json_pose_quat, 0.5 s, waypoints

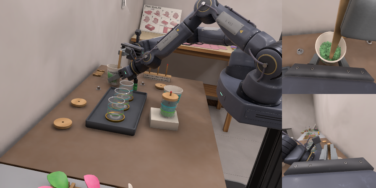R 644 -61 158, 32 95 2, 94 -32 6, 9. L 672 -54 29, 78 -21 -59, -26 -97 0, 52. Base. Camera 420 1112 462, 9 -92 -39, -98 -14 12
{"right": {"position": [0.644, -0.061, 0.158], "rotation": [0.398, -0.555, -0.424, -0.595], "gripper": 0.009}, "left": {"position": [0.672, -0.054, 0.029], "rotation": [0.060, 0.883, -0.118, 0.450], "gripper": 0.052}, "base": [0.000, 0.000, 0.000]}

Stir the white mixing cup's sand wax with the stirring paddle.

{"right": {"position": [0.652, -0.050, 0.158], "rotation": [0.393, -0.570, -0.429, -0.581], "gripper": 0.000}, "left": {"position": [0.673, -0.054, 0.029], "gripper": 0.049}}
